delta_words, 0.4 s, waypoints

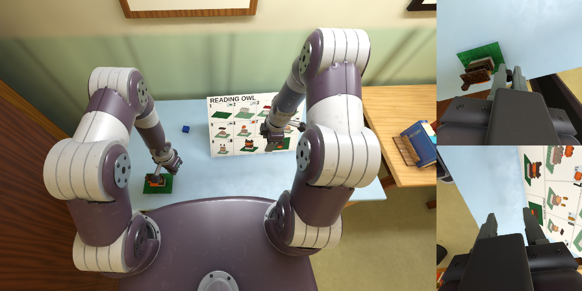R 194 713 402, -1 100 0, -1 0 100, 49. L -187 801 323, 1 100 1, 90 -1 -43, 15. Base. Camera 927, 0 88 48, 100 0 0

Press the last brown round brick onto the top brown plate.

R left 1 L left 58 down 6 near 18 cw 19 tipleft 1 close 15 B500500500
